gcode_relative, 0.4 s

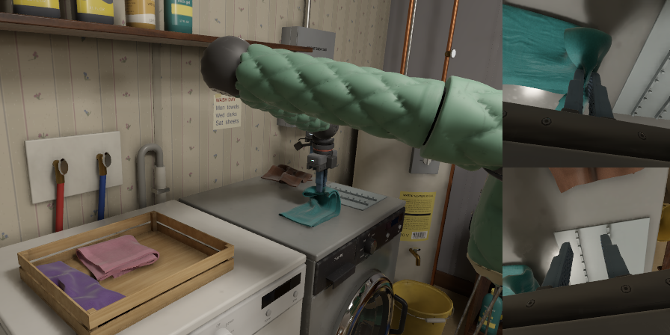R 776 -260 117, 0 0 -100, 6 -100 0, 38. L 645 -93 75, 1 -7 -100, 1 -100 7, 9. Base. Camera 36 944 449, 64 -72 -26, -74 -67 4

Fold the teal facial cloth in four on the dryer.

T2 G91 G1 X-3.6 Y38.6 Z8.7 A4.9 B0.4 C-0.1 S5.5
